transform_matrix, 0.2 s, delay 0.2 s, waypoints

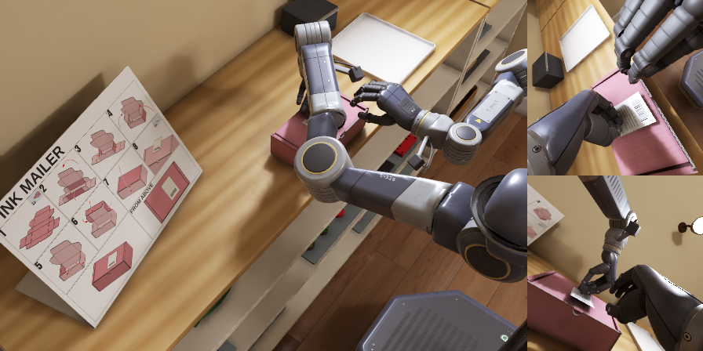R 472 -80 920, 79 -2 -61, 61 0 79, 18, tips 15 30 124, 21 64 126, 4 63 126, -12 63 122, -27 65 109. L 567 -34 875, 1 37 -93, -11 92 37, 0, tips 13 -38 122, 21 -47 122, 4 -46 123, -12 -51 122, -28 -53 109. Base. Camera 87 763 1816, 38 -49 -79, -78 -63 1
right matrix: 0.019 0.613 0.790 0.472 1.000 -0.004 -0.021 -0.080 -0.010 0.790 -0.613 0.920; gripper: 0.018; thumb: 0.015 0.030 0.124; index: 0.021 0.064 0.126; middle: 0.004 0.063 0.126; ring: -0.012 0.063 0.122; little: -0.027 0.065 0.109
left matrix: -0.993 -0.114 0.010 0.567 -0.102 0.922 0.373 -0.034 -0.052 0.370 -0.928 0.875; gripper: 0.000; thumb: 0.013 -0.038 0.122; index: 0.021 -0.047 0.122; middle: 0.004 -0.046 0.123; ring: -0.012 -0.051 0.122; little: -0.028 -0.053 0.109
base: 0.000 0.000 0.000

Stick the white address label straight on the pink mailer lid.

right matrix: 0.010 0.676 0.737 0.472 1.000 -0.001 -0.012 -0.167 -0.008 0.737 -0.676 0.928; thumb: 0.014 0.030 0.125; middle: 0.003 0.064 0.126; ring: -0.012 0.064 0.122
left matrix: -0.993 -0.114 0.004 0.563 -0.104 0.919 0.380 -0.034 -0.047 0.377 -0.925 0.897; thumb: 0.013 -0.047 0.120; index: 0.022 -0.053 0.124; middle: 0.004 -0.049 0.124
base: 0.000 0.001 -0.001
